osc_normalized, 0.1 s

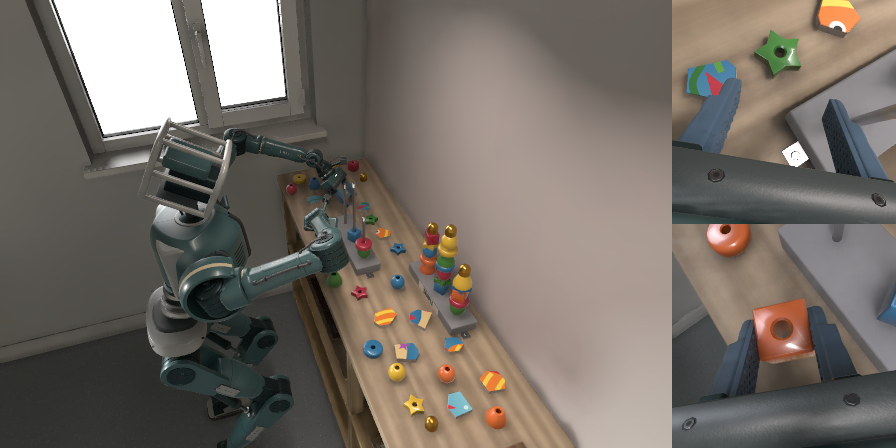R 444 148 93, 28 64 -72, 91 -40 0, 37. L 588 285 93, 52 -46 -72, -66 -75 0, 64. Base. Camera 111 -1122 1166, 22 75 -63, 95 -30 -3

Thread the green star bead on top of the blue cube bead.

[0.027, -0.110, 0.101, 0.000, -0.003, -0.080, 1.00, 0.042, -0.031, -0.015, -0.003, 0.011, -0.061, -0.17, 0.000, 0.000, 0.000]
